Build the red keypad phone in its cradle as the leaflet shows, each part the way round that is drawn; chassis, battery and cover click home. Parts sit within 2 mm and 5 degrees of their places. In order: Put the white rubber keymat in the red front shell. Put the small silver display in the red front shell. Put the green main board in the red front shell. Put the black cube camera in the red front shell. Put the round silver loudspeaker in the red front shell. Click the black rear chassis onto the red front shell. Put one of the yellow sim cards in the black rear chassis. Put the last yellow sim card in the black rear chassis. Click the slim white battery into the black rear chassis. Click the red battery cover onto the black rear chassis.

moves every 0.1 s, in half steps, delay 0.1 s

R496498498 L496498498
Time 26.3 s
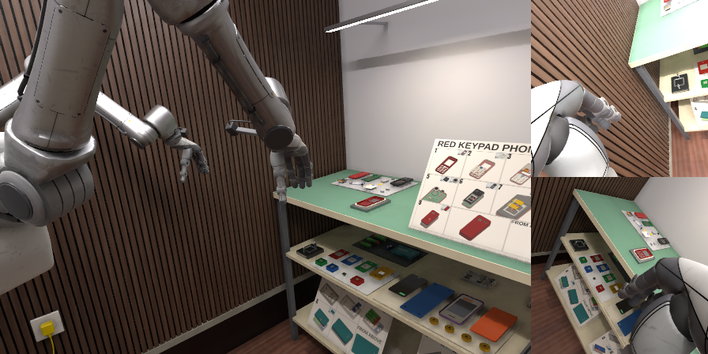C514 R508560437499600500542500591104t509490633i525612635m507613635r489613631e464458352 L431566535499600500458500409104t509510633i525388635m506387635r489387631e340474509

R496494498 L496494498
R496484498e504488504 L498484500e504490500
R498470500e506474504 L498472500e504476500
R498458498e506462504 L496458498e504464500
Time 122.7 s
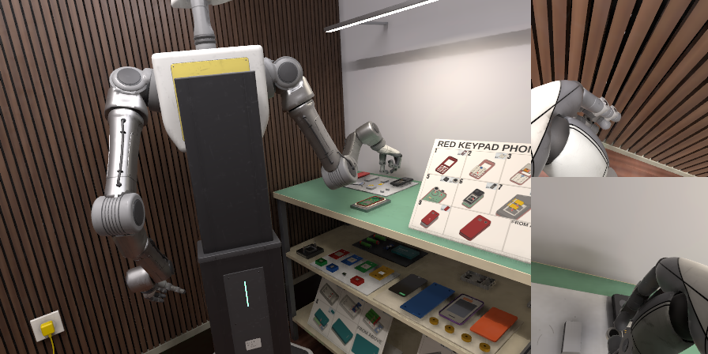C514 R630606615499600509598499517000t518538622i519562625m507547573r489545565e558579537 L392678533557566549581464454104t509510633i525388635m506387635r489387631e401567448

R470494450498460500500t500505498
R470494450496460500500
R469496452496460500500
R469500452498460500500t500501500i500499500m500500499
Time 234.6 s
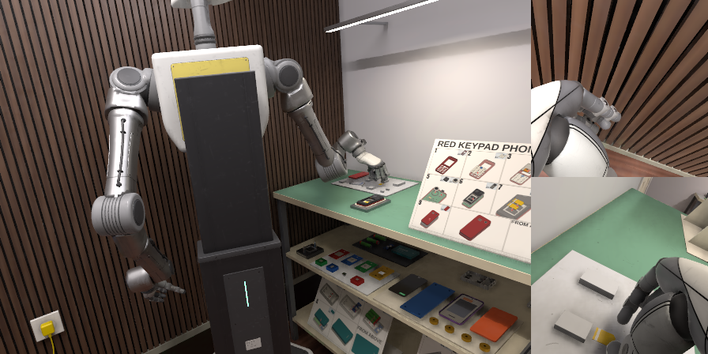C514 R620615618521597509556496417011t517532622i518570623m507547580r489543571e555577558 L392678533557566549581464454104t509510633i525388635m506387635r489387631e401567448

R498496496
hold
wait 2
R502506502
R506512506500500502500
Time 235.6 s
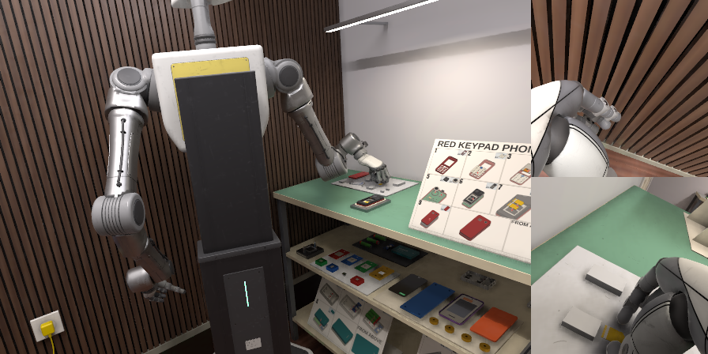C514 R621618619520598509556496417011t517532622i518570623m507547580r489543571e555577559 L392678533557566549581464454104t509510633i525388635m506387635r489387631e401567448

R498504498
hold
Rt500499501
Rt500500501i500499501
Rt500503501i500496501
Ri500495500
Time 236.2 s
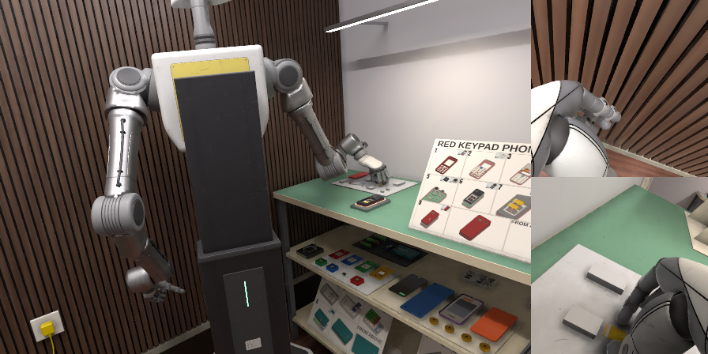C514 R621619619520597509556496417010t517532622i518570623m507547580r489543571e555577559 L392678533557566549581464454104t509510633i525388635m506387635r489387631e401567448

Rt501504500i501495500
Rt501505500i501495500
Ri501495500
Rt501504500i500495500
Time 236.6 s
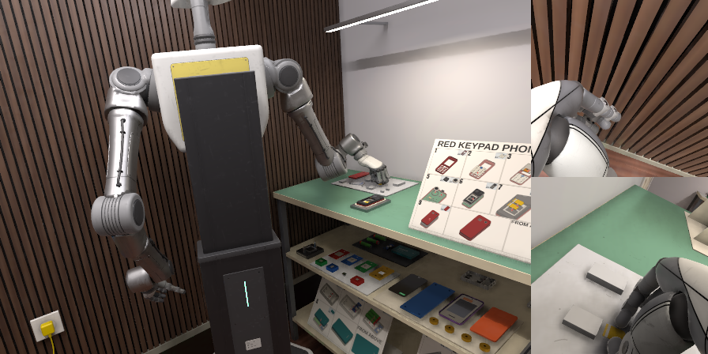C514 R621619618520597509556496417003t517536622i519564624m507547580r489543571e555577559 L392678533557566549581464454104t509510633i525388635m506387635r489387631e401567448

Rt500500501i499500500
R498496500t500503499i500497498m500500499r500500499
R498488500t500504499i500496498m500500496r500500497
R498482500t500501499i500498499
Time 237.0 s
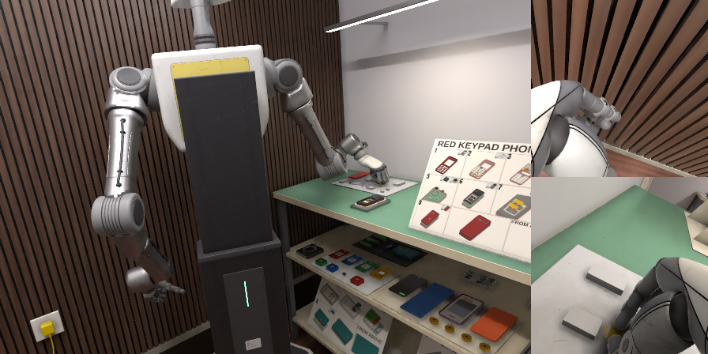C514 R621619618520597509556496417001t518538623i519563624m507547580r489543571e555577559 L392678533557566549581464454104t509510633i525388635m506387635r489387631e401567448

R498480498m500500497r500500497
R498486498m500500498r500501498
Rt500502499
hold
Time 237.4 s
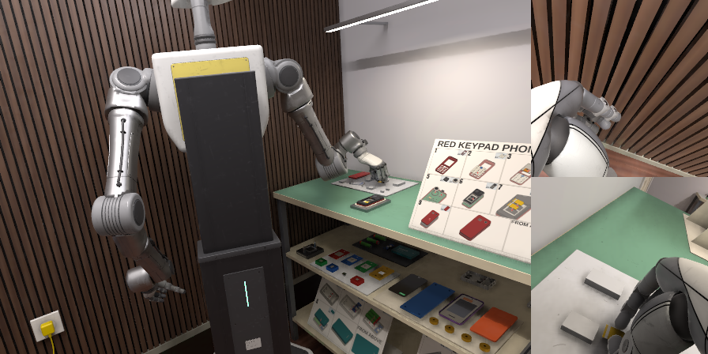C514 R621616619520597509556496417001t518538622i519563624m507547576r489544567e555577559 L392678533557566549581464454104t509510633i525388635m506387635r489387631e401567448

hold
R493490485500492502500
R486482471498482506500
R481480457495472508500e509510432
